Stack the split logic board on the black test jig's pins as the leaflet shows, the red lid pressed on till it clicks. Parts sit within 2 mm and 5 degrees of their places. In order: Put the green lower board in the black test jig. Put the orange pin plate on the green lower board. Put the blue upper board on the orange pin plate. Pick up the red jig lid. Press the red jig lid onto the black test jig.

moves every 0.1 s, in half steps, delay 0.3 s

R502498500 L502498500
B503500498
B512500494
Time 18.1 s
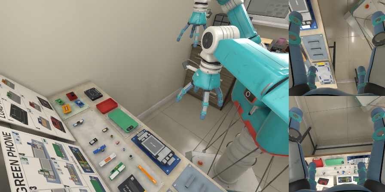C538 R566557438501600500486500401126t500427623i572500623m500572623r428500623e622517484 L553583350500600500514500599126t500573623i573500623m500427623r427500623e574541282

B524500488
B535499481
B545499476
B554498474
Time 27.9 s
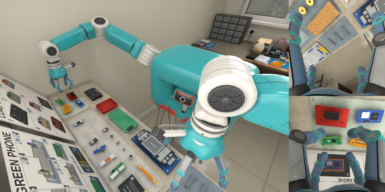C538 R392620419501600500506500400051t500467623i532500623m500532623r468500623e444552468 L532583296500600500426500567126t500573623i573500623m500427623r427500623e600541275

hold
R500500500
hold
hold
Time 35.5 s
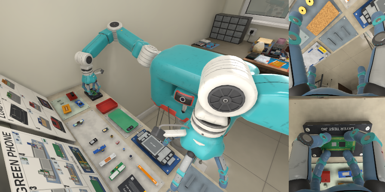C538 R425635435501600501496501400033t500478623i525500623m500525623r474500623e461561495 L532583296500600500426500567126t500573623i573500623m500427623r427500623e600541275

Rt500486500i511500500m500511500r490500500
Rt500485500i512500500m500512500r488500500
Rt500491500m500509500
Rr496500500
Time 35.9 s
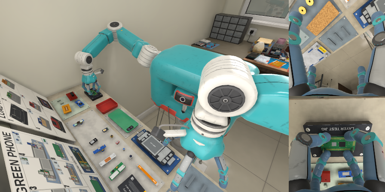C538 R425635435501600501496501400038t500475623i527500623m500527623r473500623e461561495 L532583296500600500426500567126t500573623i573500623m500427623r427500623e600541275

hold
hold
R500488500
R500478500
R491464487498502502500
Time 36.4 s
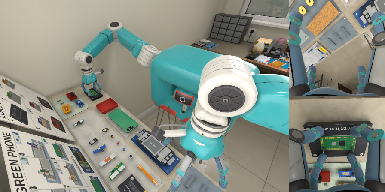C538 R425635435501600501496501400061t500463623i537500623m500537623r463500623e461561495 L532583296500600500426500567126t500573623i573500623m500427623r427500623e600541275

R479456468500504502500
R462464442500508500500
R450482421500510500500
R443494413500512500500
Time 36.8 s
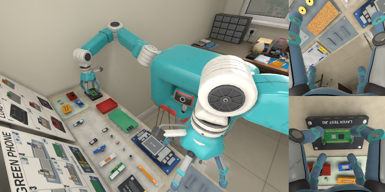C538 R424630433500600500495500400061t500463623i537500623m500537623r463500623e461561495 L532583296500600500426500567126t500573623i573500623m500427623r427500623e600541275

R441496414500514502500e444470405
R446496421498514502500
R452496428498512502500
R469504451
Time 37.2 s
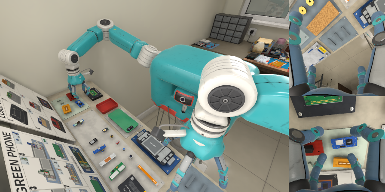C538 R413627416501600500487500401061t500463623i537500623m500537623r463500623e449555480 L532583296500600500426500567126t500573623i573500623m500427623r427500623e601541275

R481508474
R493506491
hold
hold
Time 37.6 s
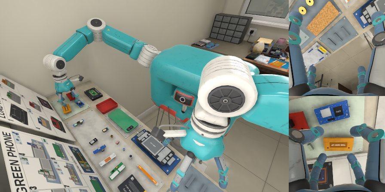C538 R404628402500600500480500402061t500463623i537500623m500537623r463500623e442552463 L532583296500600500426500567126t500573623i573500623m500427623r427500623e601541275

hold
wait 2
R502496502
hold
hold
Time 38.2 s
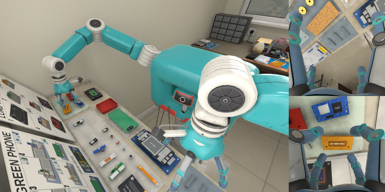C538 R404628402500600500480500402061t500463623i537500623m500537623r463500623e441552461 L532583296500600500426500567126t500573623i573500623m500427623r427500623e600541275

R498500500
R494504497
R487514491
R482520486500502500500
R482524486
R485526489
